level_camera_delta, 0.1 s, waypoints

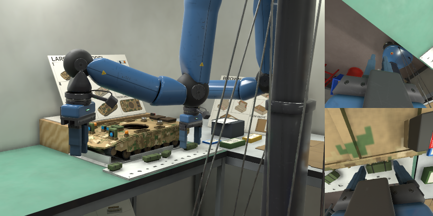R 125 419 1656, 0 100 0, 67 0 74, 82. L -210 290 1046, 0 100 0, 31 0 95, 22. Base. Camera 444, 0 16 99, 100 -3 0

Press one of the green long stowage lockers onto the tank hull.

R500504500500500501460 L500500500 B500500500
